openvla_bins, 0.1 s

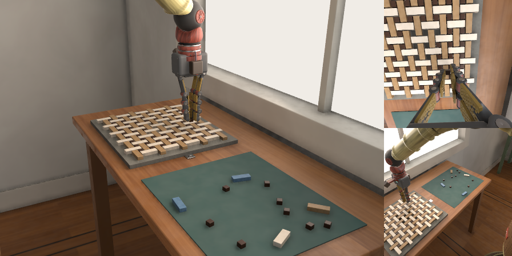R -5 -42 1173, 1 93 38, 88 -19 44, 12. Camera 469, 0 -93 -38

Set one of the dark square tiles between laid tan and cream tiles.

116 123 140 128 128 128 18
